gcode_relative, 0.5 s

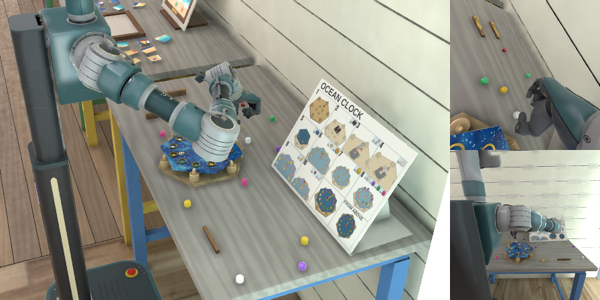R 501 -64 61, 5 -10 -99, 87 50 -1, 21, tips 17 21 106, 17 72 108, 7 44 74, -10 40 66, -22 39 60. Base. Camera -152 -1587 1049, 30 78 -55, 93 -36 0

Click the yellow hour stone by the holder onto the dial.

G91 G1 X9.5 Y42.3 Z-13.4 A4.0 B2.3 C-0.1 S20.9
